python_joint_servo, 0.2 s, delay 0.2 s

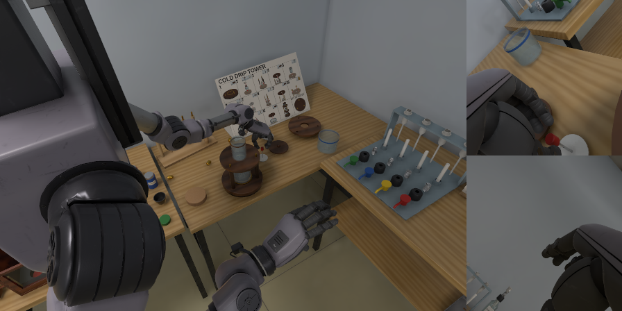R joints -35 12 138 145 8 -149, 399 -185 339, 87 -8 -49, 50 20 84, 96, tips 15 -12 123, 26 105 124, 5 106 125, -16 106 122, -40 102 103. L joints 28 15 52 35 -51 -39, 602 370 79, 0 0 -100, -94 34 0, 24, tips 15 -28 124, 22 -67 125, 5 -67 125, -11 -40 66, -27 -38 59. Torso joints 548. Base. Camera 116 -435 925, 28 67 -69, 88 -47 -10
right.servo_j([-0.610, 0.209, 2.410, 2.539, 0.142, -2.597])
right.gripper.move(0.096)
right.move_thumb(0.015, -0.012, 0.123)
right.move_index(0.026, 0.105, 0.124)
right.move_middle(0.005, 0.106, 0.125)
right.move_ring(-0.016, 0.106, 0.122)
right.move_little(-0.040, 0.102, 0.103)
left.servo_j([0.497, 0.257, 0.911, 0.618, -0.885, -0.672])
left.gripper.move(0.024)
left.move_thumb(0.015, -0.028, 0.124)
left.move_index(0.022, -0.067, 0.125)
left.move_middle(0.005, -0.067, 0.125)
left.move_ring(-0.011, -0.040, 0.066)
left.move_little(-0.027, -0.038, 0.059)
torso.move(0.548)
base.move(0.000, 0.000, 0.000)

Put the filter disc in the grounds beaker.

left.servo_j([0.508, 0.253, 0.872, 0.626, -0.860, -0.693])
left.gripper.move(0.015)
left.move_thumb(0.015, -0.036, 0.122)
left.move_index(0.022, -0.063, 0.124)
left.move_middle(0.005, -0.063, 0.123)
left.move_ring(-0.011, -0.041, 0.063)
left.move_little(-0.027, -0.038, 0.057)
